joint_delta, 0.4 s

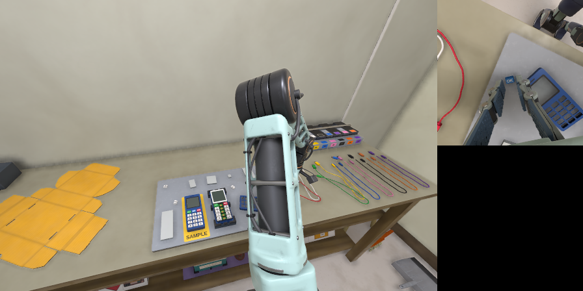R joints 5 37 -41 108 32 47 79, 403 -284 52, -1 0 -100, -61 79 0, 24. Torso joints 387. Base. Camera 6 112 659, 79 -21 -57, -25 -97 0

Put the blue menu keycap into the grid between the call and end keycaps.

R500503495501509494518500 B500500500
